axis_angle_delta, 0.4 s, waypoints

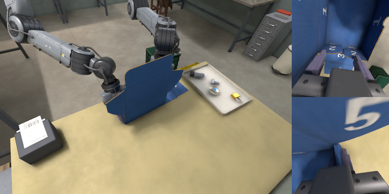R 644 -98 26, 51 2 -86, 4 -100 0, 13. L 602 106 84, 2 -1 -100, -100 -4 -2, 77. Base. Camera 974 -211 555, -54 36 -76, 52 86 4

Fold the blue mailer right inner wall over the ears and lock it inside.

right position: -0.4 0.2 -0.1; rotation: 0.16 -0.91 0.37 1.2; gripper: 2.9
left position: -0.7 0.1 -1.5; rotation: 0.06 1.00 -0.03 1.7; gripper: 7.8
base: 0.0 0.0 0.0
